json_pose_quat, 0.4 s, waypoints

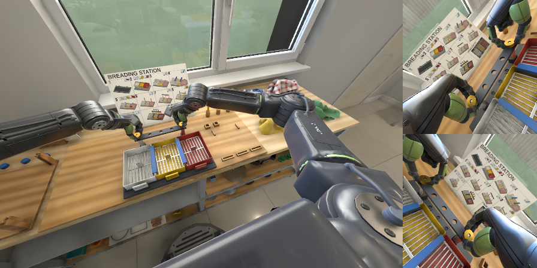R 554 -99 929, 0 1 -100, 94 33 0, 20, tips 15 30 124, 24 63 125, 6 66 125, -10 42 57, -22 41 52. L 558 101 927, 0 2 -100, -91 42 1, 21, tips 17 -28 124, 24 -63 125, 6 -64 125, -10 -42 57, -22 -41 52. Base. Camera 97 -27 1369, 62 -23 -75, -35 -94 0
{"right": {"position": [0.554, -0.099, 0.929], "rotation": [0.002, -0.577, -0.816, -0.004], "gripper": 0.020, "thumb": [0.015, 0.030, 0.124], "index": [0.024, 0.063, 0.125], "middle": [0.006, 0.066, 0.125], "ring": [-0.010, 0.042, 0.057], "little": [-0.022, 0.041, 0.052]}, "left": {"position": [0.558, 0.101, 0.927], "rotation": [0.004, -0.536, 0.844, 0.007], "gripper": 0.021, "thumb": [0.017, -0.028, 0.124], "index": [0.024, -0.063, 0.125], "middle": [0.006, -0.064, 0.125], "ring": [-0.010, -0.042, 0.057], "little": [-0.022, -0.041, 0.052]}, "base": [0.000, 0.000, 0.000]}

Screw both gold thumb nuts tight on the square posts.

{"right": {"position": [0.556, -0.098, 0.929], "rotation": [0.002, -0.780, -0.626, -0.005], "gripper": 0.005, "thumb": [0.017, 0.044, 0.120], "index": [0.022, 0.055, 0.123], "middle": [0.005, 0.058, 0.122], "little": [-0.021, 0.040, 0.052]}, "left": {"position": [0.559, 0.104, 0.927], "rotation": [0.002, -0.282, 0.959, 0.006], "gripper": 0.006, "thumb": [0.015, -0.042, 0.120], "index": [0.023, -0.057, 0.123], "middle": [0.006, -0.057, 0.123], "ring": [-0.011, -0.042, 0.056], "little": [-0.021, -0.041, 0.051]}}
